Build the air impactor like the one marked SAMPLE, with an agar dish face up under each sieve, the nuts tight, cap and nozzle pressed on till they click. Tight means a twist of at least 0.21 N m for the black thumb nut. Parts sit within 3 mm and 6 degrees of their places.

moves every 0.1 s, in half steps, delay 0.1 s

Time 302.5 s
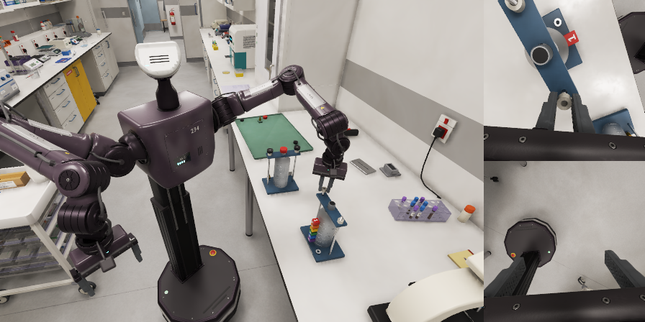C537 R419654336500600500431500428110e356564374 L577672428499600501406499534019e548585494

L497528503e503506492
L498518501
L499508503
hold
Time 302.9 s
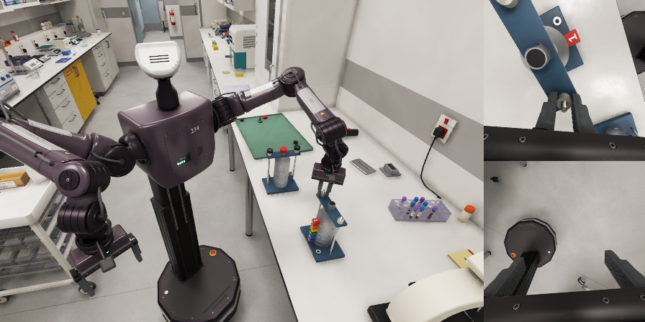C537 R419654336500600500431500428110e356564374 L577676428499600501406499534019e548586494

hold
L499500503500500500513
hold
hold
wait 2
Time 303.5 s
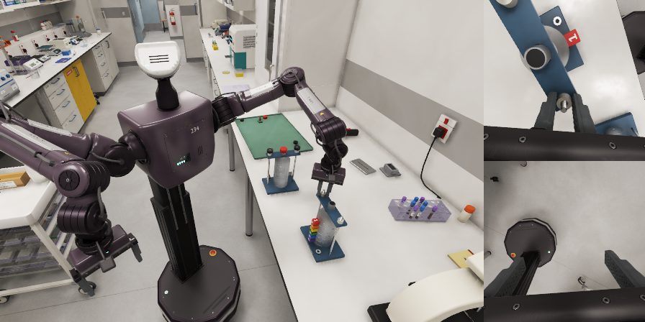C537 R419654336500600500431500428110e356564374 L577676428500600501406499534032e548586494

hold
L498492501
L498478501
L497460508
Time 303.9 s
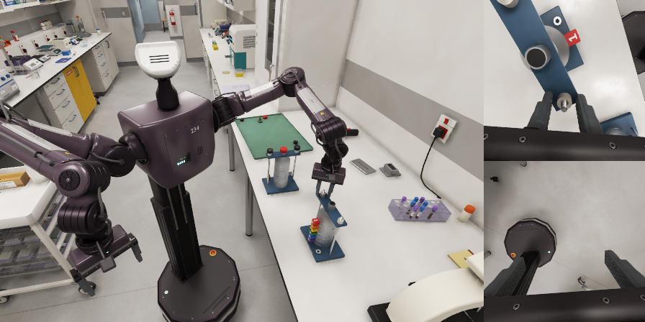C537 R419654336500600500431500428110e356564374 L577674428500600501406499534032e548586494

L494442519
L493440539
L491454561
L491474566
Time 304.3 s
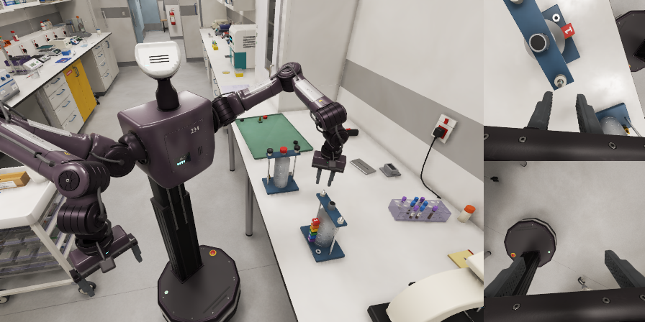C537 R419654336500600501431500428110e356564374 L576663436500600500406500534032e546583503

L494490552e491502538
L496498529
hold
L496500501
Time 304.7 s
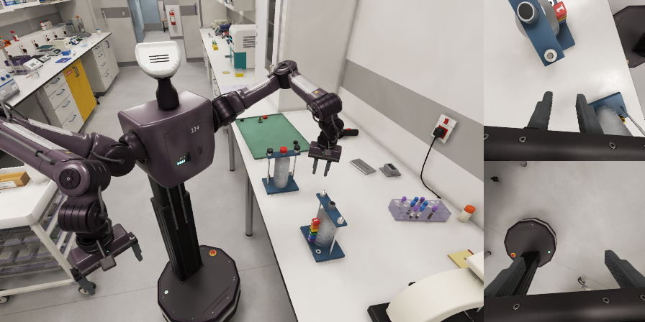C537 R420654336500600500431500428110e356564374 L575662443500600500406500534032e544584509

hold
hold
B498502503
B492509512
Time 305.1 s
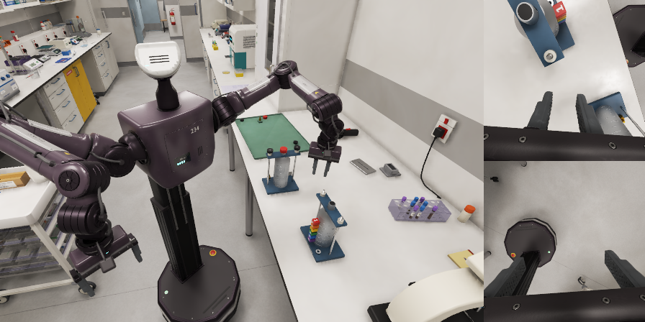C537 R419654336500600500431500428110e356564374 L575662443500600501406499534032e544584509

L500498504 B483519525
B474528538
B467534549
B461540557
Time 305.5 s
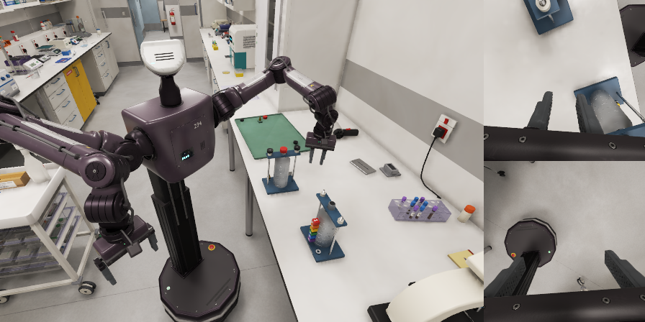C537 R433654351500600501439500421110e366564382 L576662475499600501403499523032e538584538

B458543561
B457544562
B457542561
B460539557
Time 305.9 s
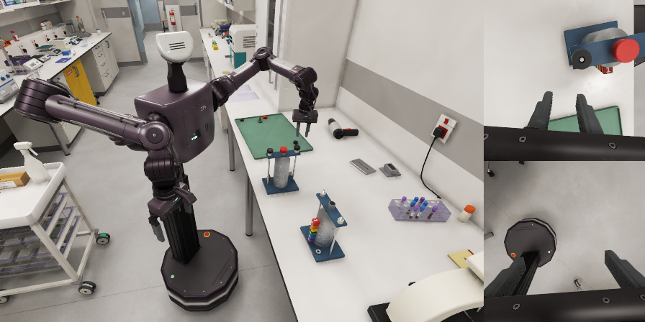C537 R452654382499600500455500411110e380564399 L570662530499600500400499505032e520584584

B466535550
B474528540
B481520528
B490511515
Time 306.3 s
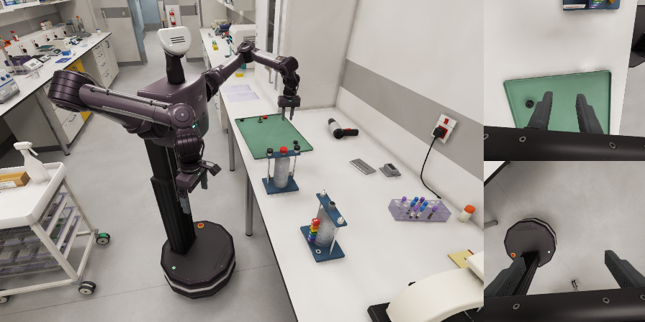C537 R461654404500600500467500406110e389564411 L559662566499600500400499492032e504584612

hold
hold
hold
hold
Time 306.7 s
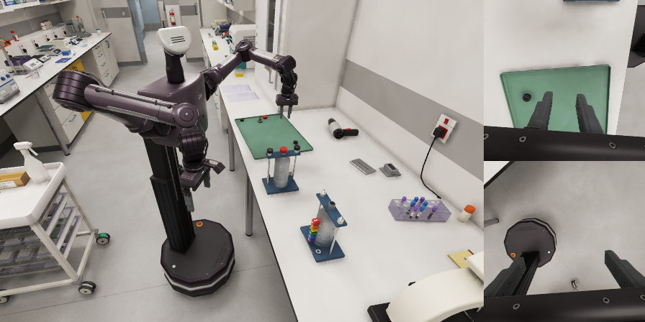C537 R463655403499600501467500406110e389564411 L559662566499600501400499491032e503584613

hold
hold
hold
hold
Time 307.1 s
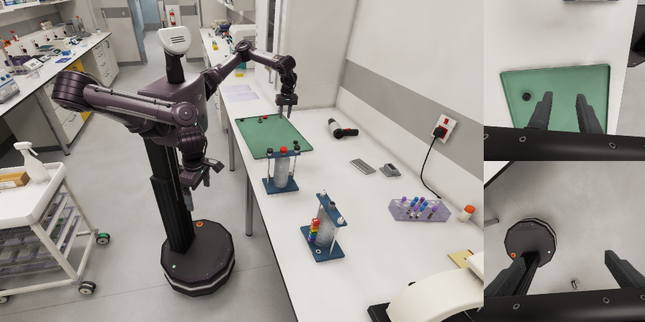C537 R462654405500600500467500406110e389564412 L558662568499600500400499491032e502584614

hold
hold
L500506506
L506518517
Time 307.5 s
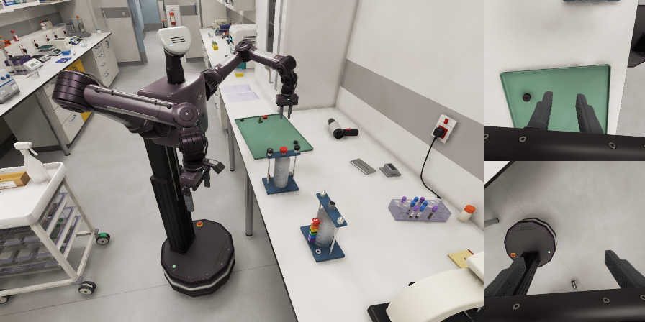C537 R462654404500600500467500406110e389564412 L559662567499600500400499491032e502584614

L518536530
L528550541500500500514
L537564548
L542576555
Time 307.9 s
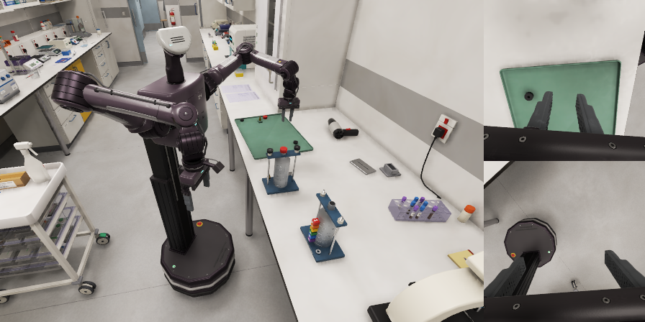C537 R462654404500600500467500406110e389564412 L565673575499600500400499491033e505589614

L544578558
L542578559e523546493
L544578558e525560493
L544578558e527558486
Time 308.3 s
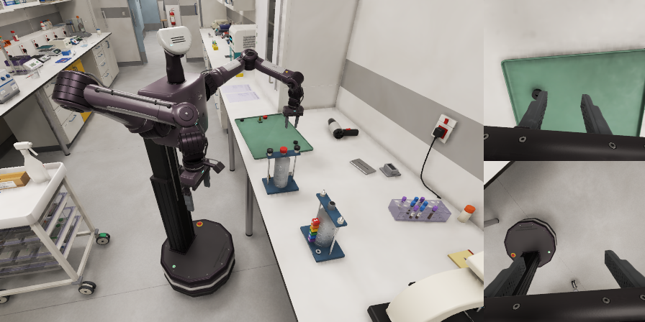C537 R462654404500600500467500406110e389564412 L573689586499600500400499491046e508595613

L544578558e529556476
L542576555e531556469
L537568548e532554466
L530554540e528550461
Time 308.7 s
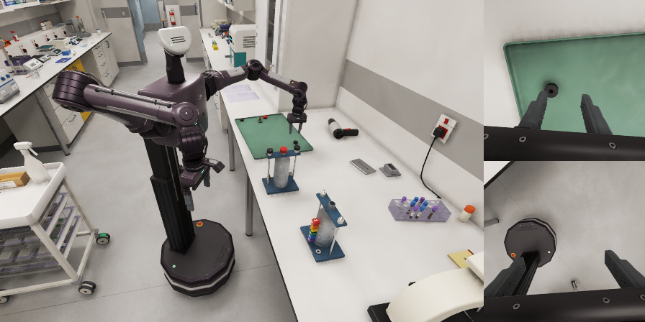C537 R462654404500600500467500406110e389564412 L584708600499600500400499491046e516611607

L521538528e521540464
L511522517e513528473
L505508507
hold
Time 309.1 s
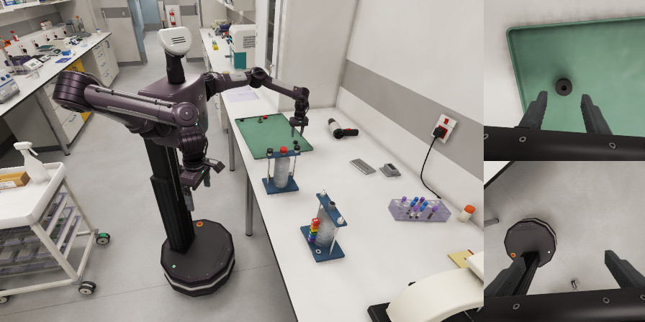C537 R462654404500600500467500406110e389564412 L588714605499600500400499491046e518617602

hold
hold
L496504500
L494514500
L494530502
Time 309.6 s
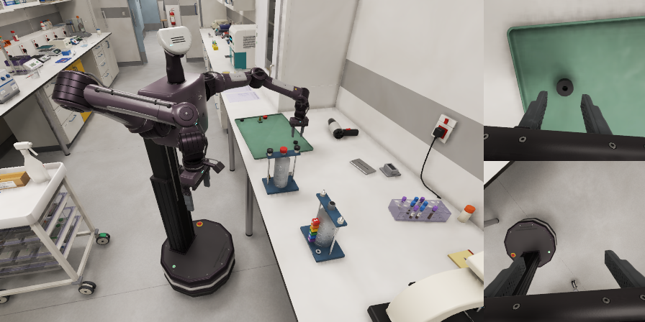C537 R462654404500600500467500406110e389564412 L588715605499600500400499491046e519617602

L494540502
L496544501
L497540499
L496528500
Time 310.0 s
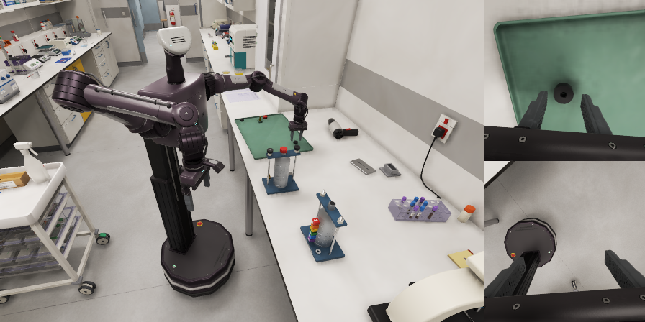C537 R462654404500600500467500406110e389564412 L588724605499600500400499491046e520624598

L496514500
L496504500
L496500500
hold
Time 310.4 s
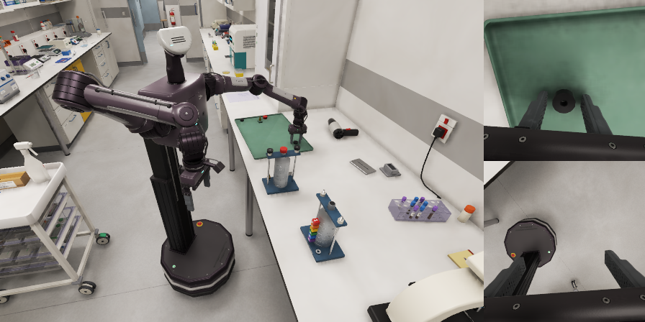C537 R462654404500600500467500406110e389564412 L587728605499600500400499491046e520625598

L497498499500500500477
hold
L496498500
hold
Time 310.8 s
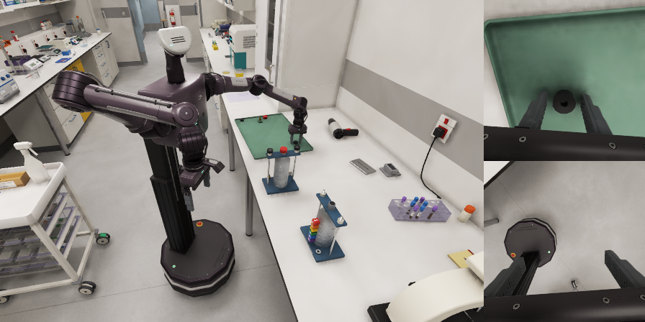C537 R462654404500600500467500406110e389564412 L588728605499600500400499491046e520625597

hold
hold
hold
hold
L497496499499500498493
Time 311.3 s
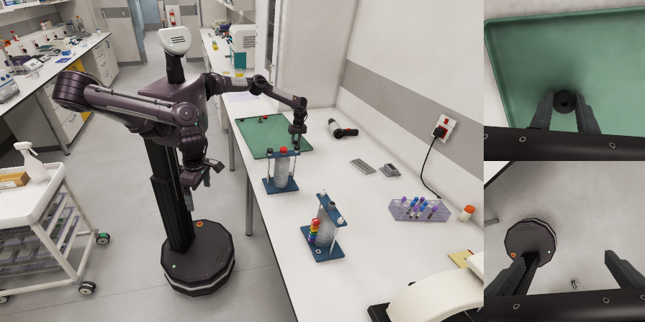C537 R462654404500600500467500406110e389564412 L587728605499600500400499491029e520625598

L496488500499500498504
L496476501500500500500
L497456497
L495438493
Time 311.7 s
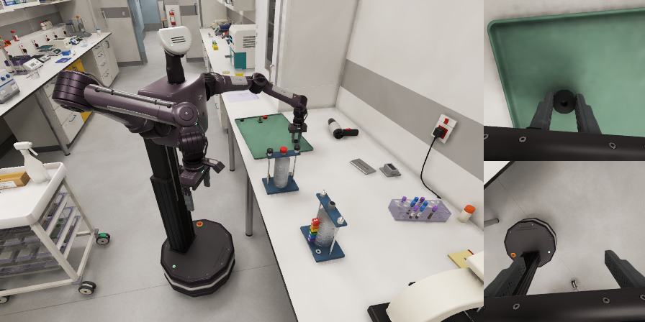C537 R462654404500600500467500406110e389564412 L588723605499600500400499491029e519622600

L493424475500498500500
L489420453500494500500
L486424435500492500500
L484430425501492502500
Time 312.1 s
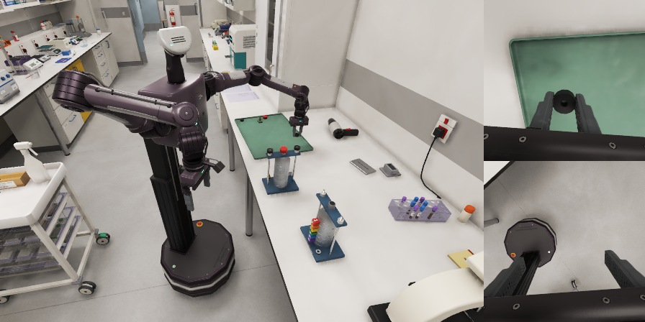C537 R462654404500600500467500406110e389564412 L586707596500600500401500488029e516613606

L483436421501490502500e505470490
L484436418500490500500e507468485
L484438418500490500500e509462477
L482438419500490500500e510456470
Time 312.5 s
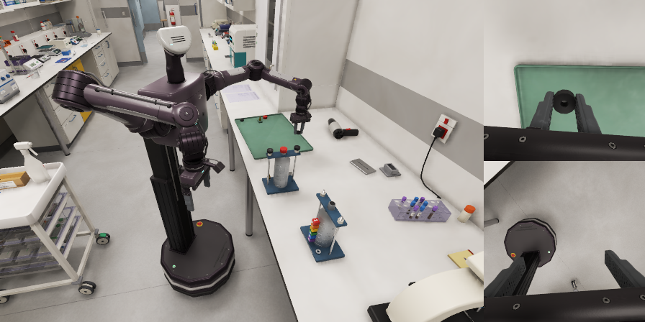C537 R462654404500600500467500406110e389563412 L584694581500600501402500481029e516607605

L483436421498490501500e511456466
L483436421498490501500e510452460
L483438421500490500500e510452453
L485438420500492500500e509452450
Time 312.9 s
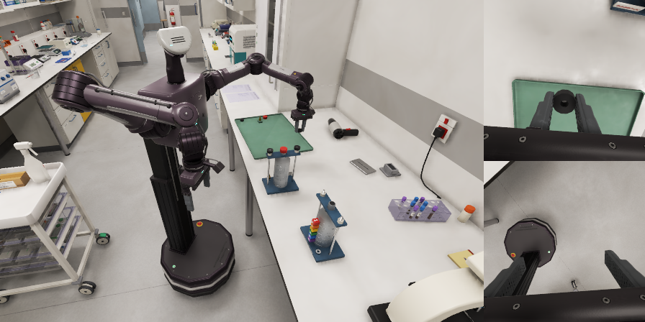C537 R462654404500600500467500406110e389564412 L580679561500600500404500473029e518594598

L485438422501492502500e506454444
L484440425500490500500e505458445
L486448435e500462451
L488456447500496500500e499468453
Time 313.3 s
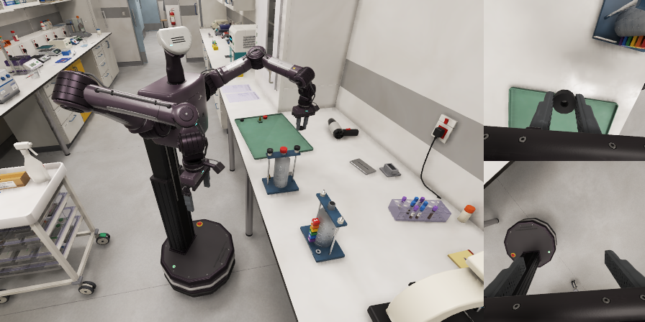C537 R462654404500600500467500406110e389564412 L577666544500600501406500467029e518584587

L491468465e502482465
L494482479498500501500e502492478
L496492491
hold
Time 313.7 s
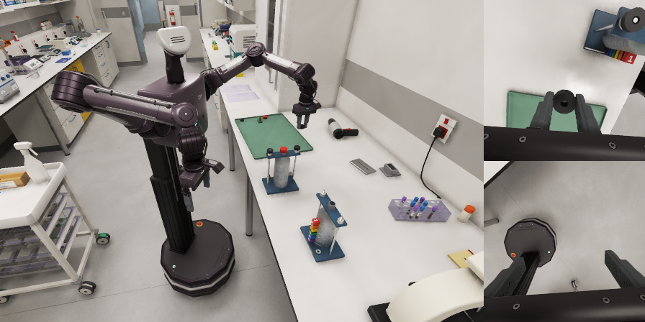C537 R462654404500600500467500406110e389564412 L576662538499600500406500466029e518581583

hold
hold
hold
B505495493
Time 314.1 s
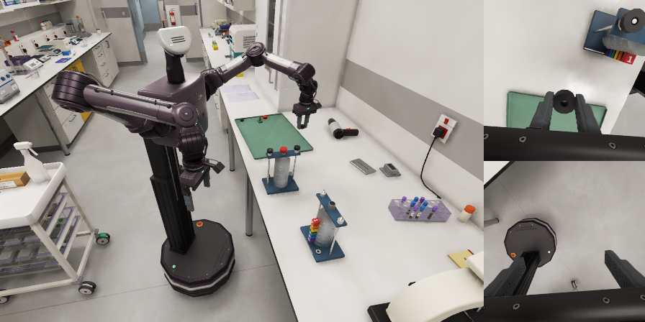C537 R462654404500600500467500406110e389564412 L576662538499600500406499466029e518581583

B512486482
B521476469
B528468458
B534460449
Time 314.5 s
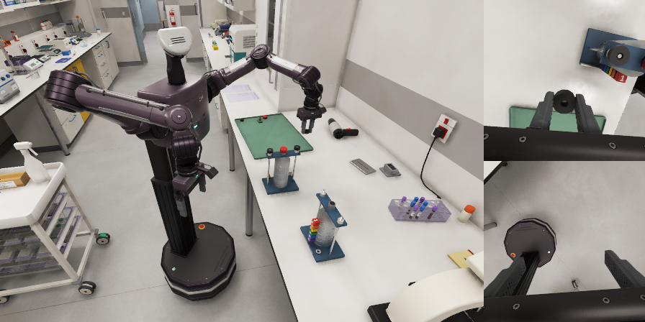C537 R456654390500600500459500409110e385564403 L582662514499600499403499474029e528581562

B538455443
B540453440
B539453440
B537455442
